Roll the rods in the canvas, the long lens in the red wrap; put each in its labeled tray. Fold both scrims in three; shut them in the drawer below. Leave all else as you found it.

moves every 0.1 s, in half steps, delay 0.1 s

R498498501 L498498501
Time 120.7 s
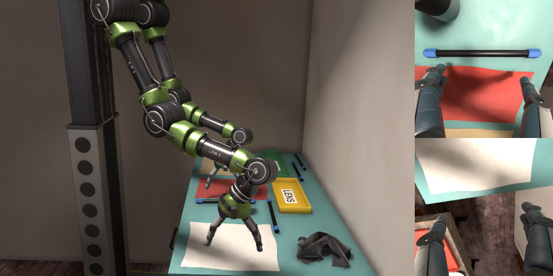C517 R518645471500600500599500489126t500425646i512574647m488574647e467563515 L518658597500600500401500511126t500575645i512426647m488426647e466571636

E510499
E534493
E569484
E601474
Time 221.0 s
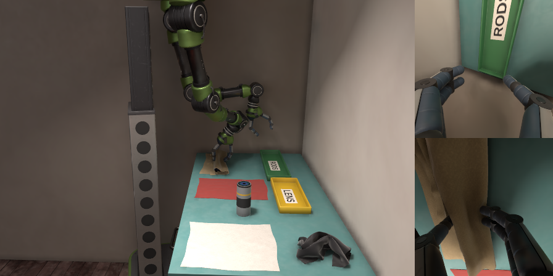C517 R525666707498600501600502496042t500442645i512501646m488501646e499574642 L580632728550587498413550505069t500544645i512458646m488457646e481577726

Rm500497499
Rt500511502
Rt500512501i500495498m500496498
Rt500513501m500495498
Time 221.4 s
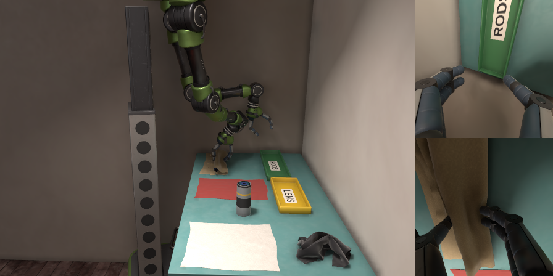C517 R525666707498600501600502496042t500442645i512501646m488501645e499574642 L580632728550587498413550505069t500544645i512458646m488457646e482577726

Ri500494498
Rt500515501i500493497m500494497
Rt500516501i500492497m500493497
Rm500493497
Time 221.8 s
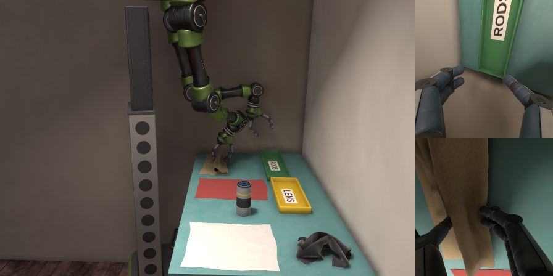C517 R525666707498600501600502496041t500443645i512500646m488500645e499574642 L580632728550587498413550505069t500544645i512458646m488457646e482577726

Rt500517501i500491496m500492497
Rt500516501i500491496m500492497
Rt500516500m500493497
Rt500515500i500496499m500496499
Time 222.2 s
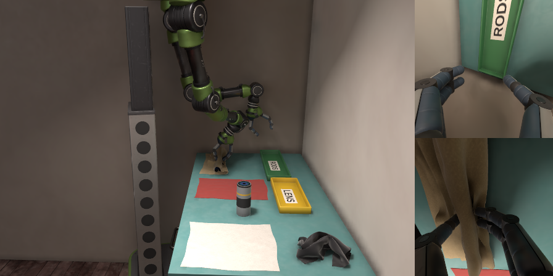C517 R525666707497600501600503496019t500457645i512492642m488492642e499574642 L580632728550587498413550505069t500544645i512458646m488457646e482577726

Rt500512500i500497499m500497499
Rt500513499
Rt500513499i500496498m500496498
Rt500514499
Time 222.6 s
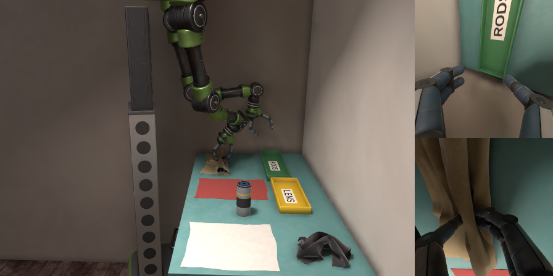C517 R525666707498600500600502496016t500459644i512492643m488492643e499574642 L580632728550587498413550505069t500544645i512458646m488457646e482577726

hold
hold
hold
hold
hold
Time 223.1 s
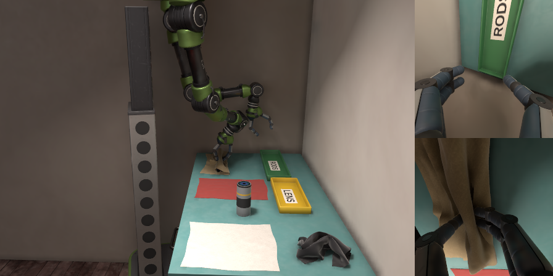C517 R525666707498600500600502496016t500459645i512492643m488492643e499574642 L580632728550587498413550505069t500544645i512458646m488457646e482577726

hold
R500510496
R500508496t500513499i500506501m500506501
R500504496t500511500i500518503m500518503
R500500496t500509501i500531504m500531504
R499498497t500507501i500527503m500527503
R499496497t500504501i500528501m500528501
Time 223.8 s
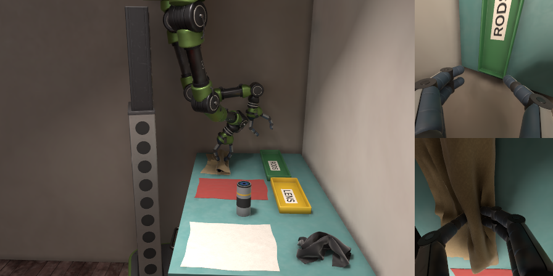C517 R525666706499600500600501496027t500467645i512511645m488511645e498575641 L580632728550587498413550505069t500544645i512458646m488457646e482577726

Ri500525500m500525500
Rt500501500i500521499m500521499
R500500500t500499500i500515499m500515499
Rt500501499i500507500m500507500
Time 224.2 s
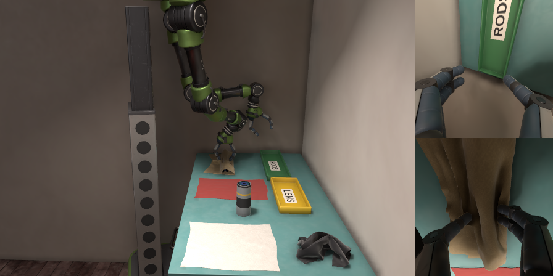C517 R525665706500600500600500496049t500470646i512536645m488536645e497575640 L580632728550587498413550505069t500544645i512458646m488457646e481577726

Rt500507498i500493501m500493501
Rt500514496i500484500m500484500
Rt500517495i500481499m500481499
Rt500493502i500500501m500500501
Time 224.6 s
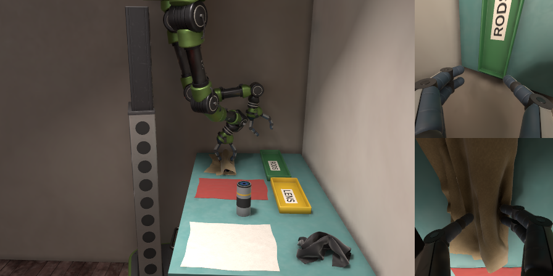C517 R525665706500600500600500496034t500479643i512530645m488530645e497575640 L580632728550587498413550505069t500544645i512458646m488457646e481577726

Rt500496503i500501501m500501501
Rt500501502i500498501m500498501
Rt500508499i500494500m500494500
Rt500491501i500502501m500502501
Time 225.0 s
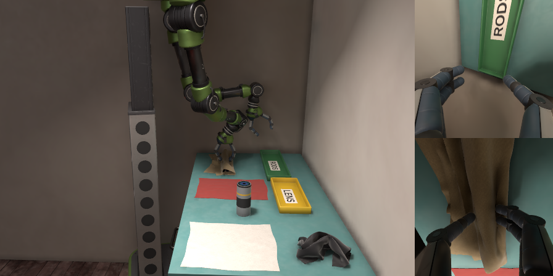C517 R525665706500600500600500496030t500480645i512526646m488526646e498575640 L580632728550587498413550505069t500544645i512458646m488457646e481577726

R498492499
R496482498499500497500
R493464497500500496500
R490448494499500493500
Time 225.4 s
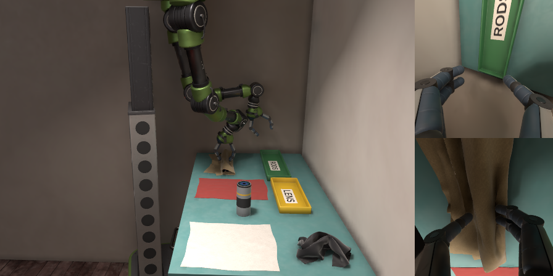C517 R525664706500600500600500496042t500470646i512529647m488529647e496575639 L580632728550587498413550505069t500544645i512458646m488457646e481577726

R488446488499500491500
R486456486499500491500
R488472478499500491500
R490482468499500493500
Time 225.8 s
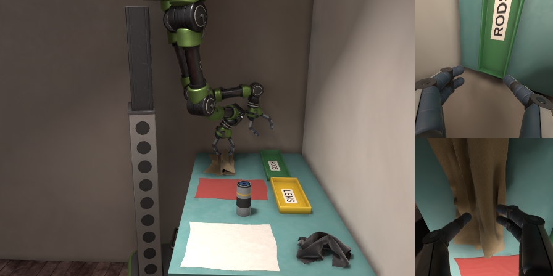C517 R523656705505600500600495496043t500469646i512529647m488529647e492577633 L580632728550587498413550505069t500544645i512458646m488457646e481577726

R491486455499500493500
R490488442499500493500
R489490428501500492500
R489494417501500492500
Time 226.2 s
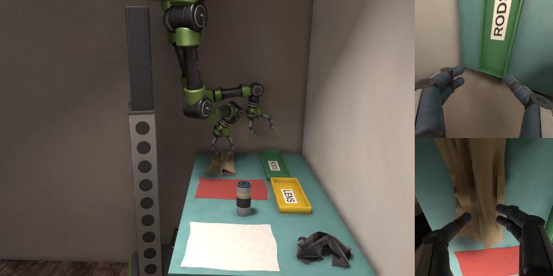C517 R522653697509600499599491496043t500469646i512529647m488529647e487579625 L580632728550587498413550505069t500544645i512458646m488457646e481577726

R490496420500500494500
R490498435498500495500
R494498456
R497500477499500497500
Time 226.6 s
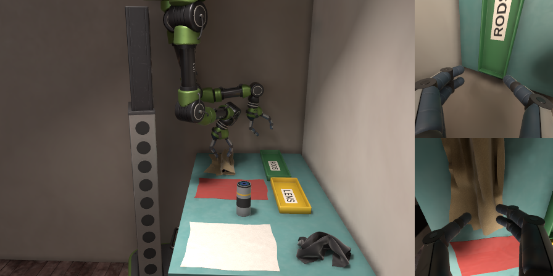C517 R520653685513599499599487496043t500469646i512529647m488529647e480579615 L580632728550587498413550505069t500544645i512458646m488457646e481577726

hold
hold
hold
L494498498t500499500i500501500m500501500
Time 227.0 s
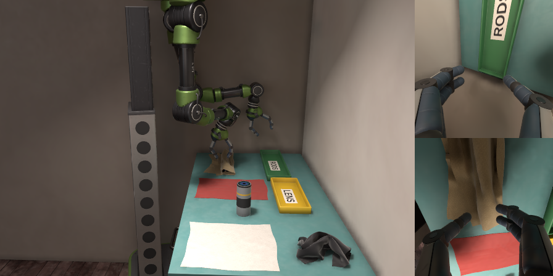C517 R520653683514599499599486496043t500469646i512529647m488529647e480579615 L580632728550587498413550505069t500544645i512458646m488457646e482577726

L483500499t500491500i500509500m500509500
L467504501499500502500t500488500i500512500m500512500
L440510503500500504500t500488500i500512500m500512500
L418514505500500506500t500494500i500504500m500504500
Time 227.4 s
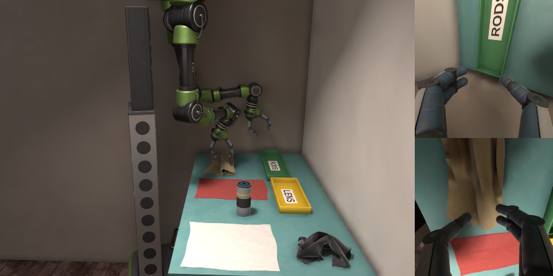C517 R520653683514599499599486496043t500469646i512529647m488529647e480579615 L576632728549587497413549505049t500533645i512468646m488467647e478577726

L401520504499500508500i500502500m500502500
L396524506499500508500t500494499i500505499m500505499
L396526504501500509500t500487497i500511498m500511498
L396528504501502507500t500497500i500502500m500502500
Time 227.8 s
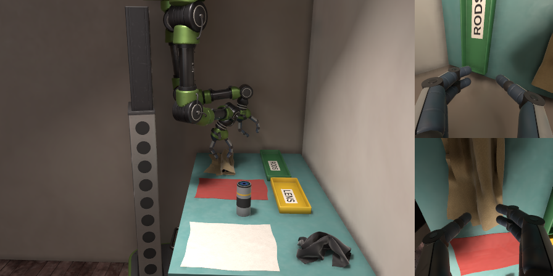C517 R520653683514599499599486496043t500469646i512529647m488529647e480579615 L559636730545589497411545505035t500526644i512473646m488473646e464579726

L399530503501502507500t500504501i500498501m500498501
L398532505501500509500i500495501
L401534504501500513500
L401536504500500520500t500502500
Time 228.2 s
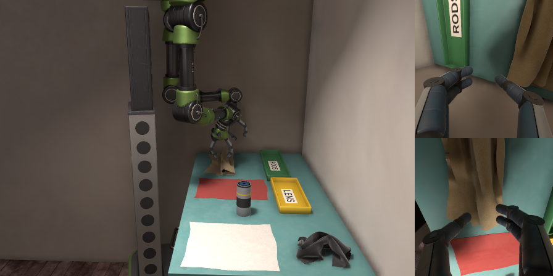C517 R520653683514599499599486496043t500469646i512529647m488529647e480579615 L542642730540592497409540506040t500529645i512472646m488472647e450579725

L403540503502500522500
L407542504501500524500
L423538503502500520500
L443528502502500516500
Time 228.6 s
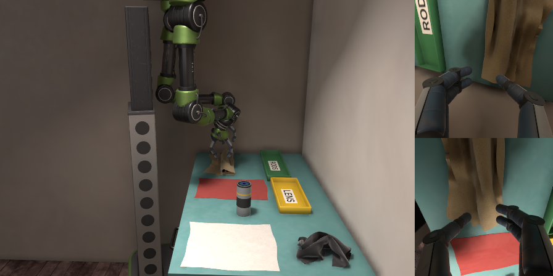C517 R520653683514599499599486496043t500469646i512529647m488529647e480579615 L527649731528596498404528506042t500530645i512471646m488471647e443577724

L466516499
hold
hold
hold
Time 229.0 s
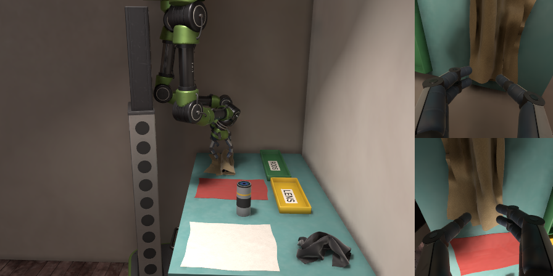C517 R520653683514599499599486496043t500469646i512529647m488529647e480579615 L522651731524597498403524506042t500530645i512471646m488471647e441577724

hold
R498500490t500503499i500498499m500498499
R497500477500502500500t500506499i500495499m500495499
R495504459t500502500i500498500m500498500
R496508446i500501500m500500501
R494514441500502500500
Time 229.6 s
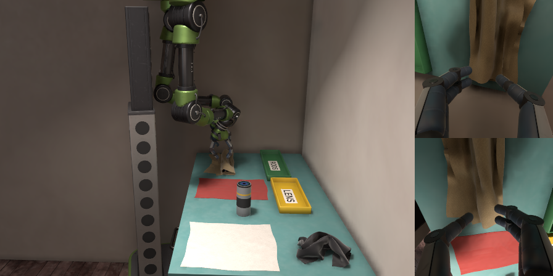C517 R520653679513599499599486495037t500473645i512526646m488527646e477579611 L523651731524597498403524506042t500530645i512471646m488471647e441577724

R496518446t500499500i500501500m500501500
R495530455t500499500
R498542464501502498500
R497548475
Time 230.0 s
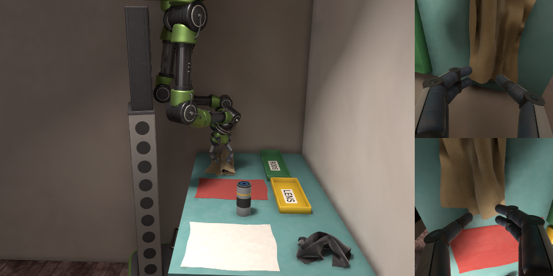C517 R520657670513599499599487495040t500471645i512528646m488528647e473578608 L523651731524597499403524506042t500530645i512471646m488471647e441577724

R499546487
R498542495
R499536497
R498526499
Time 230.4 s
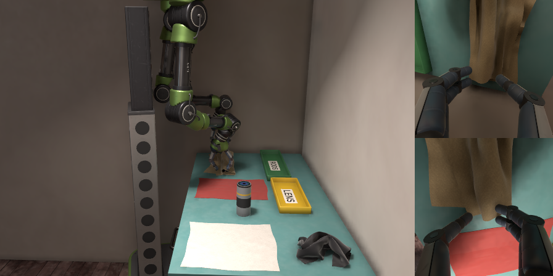C517 R519665668514599499599486494040t500471645i512528646m488528647e473578608 L523651731524597498403524506042t500530645i512471646m488471647e441577724

R498516499
hold
R498502499
hold
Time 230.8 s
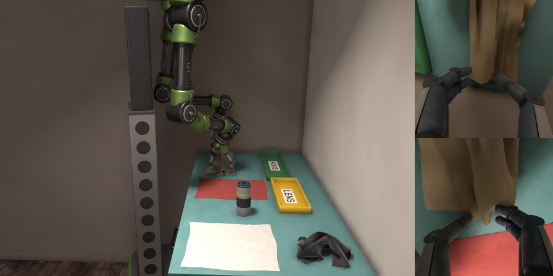C517 R519668668514599500599486494040t500471645i512528646m488528647e474578609 L523651731524597498403524506042t500530645i512471646m488471647e441577724

hold
R499500502t500505500i500496500m500495500
R498500504
R500500504t500505500i500496500m500495500
R500500504t500505500i500496500m500495500
R498500504t500505500i500496500m500495500
